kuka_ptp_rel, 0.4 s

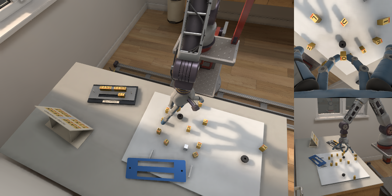R joints -4 28 116 0 36 41, 778 37 86, -1 0 -100, 80 -61 -1, 126, tips 18 -98 131, 18 104 128, -18 15 149, -18 -14 149. Torso joints 386. Camera 1184 109 758, -50 -29 -82, -39 92 -8

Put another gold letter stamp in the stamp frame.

PTP_REL {A1 10.55, A2 0.94, A3 -1.83, A4 0.61, A5 0.72, A6 20.14}
